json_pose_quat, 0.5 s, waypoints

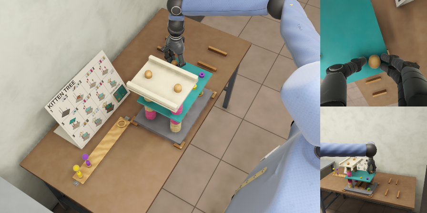R 816 -438 213, 0 0 -100, 96 -27 0, 38, tips 0 -31 177, 15 29 178, -15 29 178. Base. Camera 112 474 1501, 37 -42 -83, -76 -65 -1
{"arm": {"position": [0.816, -0.438, 0.213], "rotation": [0.001, -0.796, -0.606, 0.000], "gripper": 0.038, "thumb": [0.000, -0.031, 0.177], "index": [0.015, 0.029, 0.178], "middle": [-0.015, 0.029, 0.178]}, "base": [0.000, 0.000, 0.000]}

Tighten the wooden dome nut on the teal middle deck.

{"arm": {"position": [0.815, -0.441, 0.213], "rotation": [-0.002, -0.436, -0.900, -0.003], "index": [0.015, 0.030, 0.178]}, "base": [0.000, 0.000, 0.001]}
